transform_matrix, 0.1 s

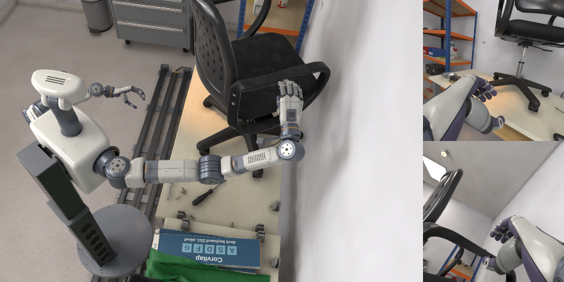R 595 -530 753, 68 68 -26, 22 15 96, 44, tips 15 17 124, 21 76 125, 4 76 126, -12 77 122, -27 79 109. L 484 184 210, 14 -82 -55, -92 10 -38, 46, tips 15 -16 124, 21 -77 125, 4 -77 125, -12 -78 122, -27 -80 109. Base. Camera -241 -912 1736, 43 36 -83, 66 -75 3
right matrix: -0.700 0.216 0.681 0.595 0.713 0.153 0.684 -0.530 0.044 0.964 -0.261 0.753; gripper: 0.044; thumb: 0.015 0.017 0.124; index: 0.021 0.076 0.125; middle: 0.004 0.076 0.126; ring: -0.012 0.077 0.122; little: -0.027 0.079 0.109
left matrix: -0.365 -0.920 0.144 0.484 -0.564 0.096 -0.820 0.184 0.741 -0.381 -0.554 0.210; gripper: 0.046; thumb: 0.015 -0.016 0.124; index: 0.021 -0.077 0.125; middle: 0.004 -0.077 0.125; ring: -0.012 -0.078 0.122; little: -0.027 -0.080 0.109
base: 0.000 0.000 0.000

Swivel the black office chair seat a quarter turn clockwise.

right matrix: -0.729 0.141 0.669 0.625 0.681 0.243 0.691 -0.494 -0.065 0.960 -0.273 0.741; gripper: 0.040; thumb: 0.015 0.021 0.124; index: 0.021 0.072 0.125; middle: 0.004 0.072 0.126; ring: -0.012 0.073 0.122; little: -0.027 0.075 0.109
left matrix: -0.365 -0.920 0.144 0.484 -0.563 0.095 -0.821 0.184 0.741 -0.381 -0.553 0.210; thumb: 0.015 -0.017 0.124; little: -0.027 -0.080 0.110
